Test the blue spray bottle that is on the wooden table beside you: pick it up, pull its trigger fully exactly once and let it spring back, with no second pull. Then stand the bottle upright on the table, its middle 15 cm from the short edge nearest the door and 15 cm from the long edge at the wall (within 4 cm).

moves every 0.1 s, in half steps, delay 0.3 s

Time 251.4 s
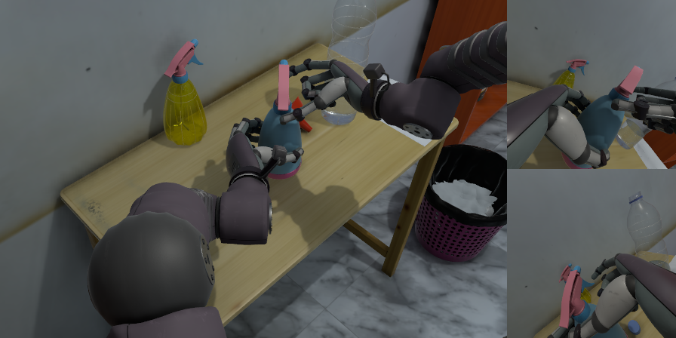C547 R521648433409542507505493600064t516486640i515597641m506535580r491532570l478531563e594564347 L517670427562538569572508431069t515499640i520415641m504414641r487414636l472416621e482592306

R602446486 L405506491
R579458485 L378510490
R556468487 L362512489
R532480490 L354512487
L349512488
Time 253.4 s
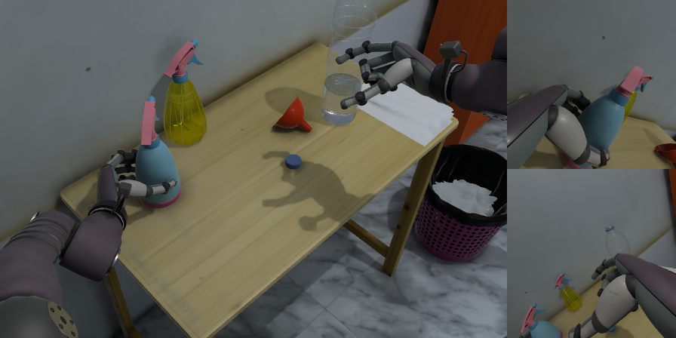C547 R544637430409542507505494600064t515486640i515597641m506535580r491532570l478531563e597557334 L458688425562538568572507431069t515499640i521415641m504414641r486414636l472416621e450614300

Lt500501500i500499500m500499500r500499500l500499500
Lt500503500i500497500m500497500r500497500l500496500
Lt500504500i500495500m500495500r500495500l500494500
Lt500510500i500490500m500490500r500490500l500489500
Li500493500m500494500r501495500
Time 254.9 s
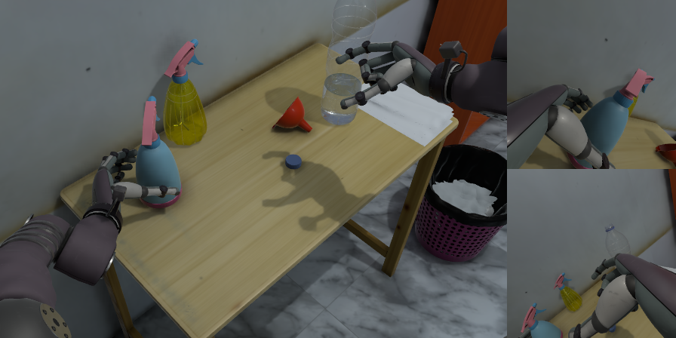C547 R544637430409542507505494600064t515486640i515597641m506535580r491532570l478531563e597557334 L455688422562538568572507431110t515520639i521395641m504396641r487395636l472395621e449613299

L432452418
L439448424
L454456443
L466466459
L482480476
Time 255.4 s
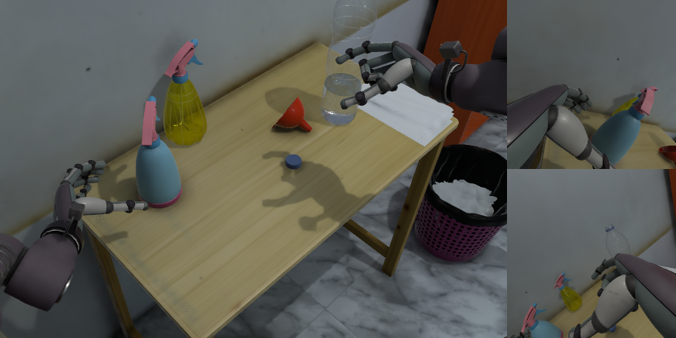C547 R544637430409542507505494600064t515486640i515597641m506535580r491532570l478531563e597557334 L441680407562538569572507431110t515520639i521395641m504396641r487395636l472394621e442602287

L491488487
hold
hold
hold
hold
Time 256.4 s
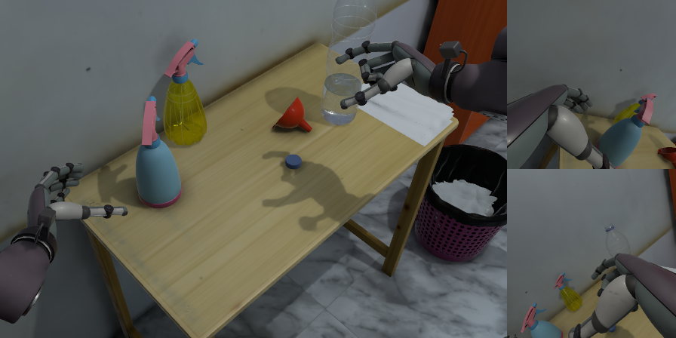C547 R543637430409542507505494600064t515486640i515597641m506535580r491532570l478531563e597557334 L436676402562538568572507431110t515520639i521395641m504396641r487395636l472394621e441598283

hold
hold
hold
hold
hold
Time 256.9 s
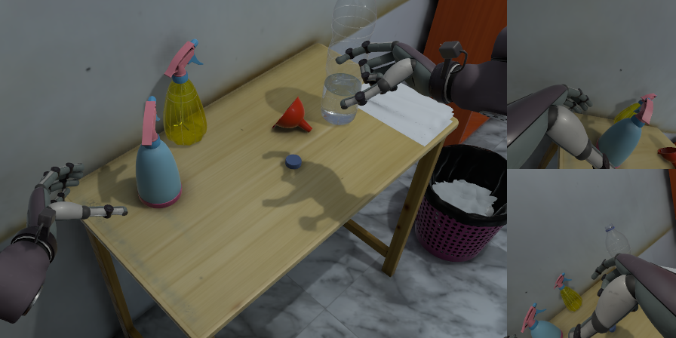C547 R543637430409542507505494600064t515486640i515597641m506535580r491532570l478531563e597557334 L436676402562538568572507431110t515520639i521395641m504396641r487395636l472394621e441598283

done
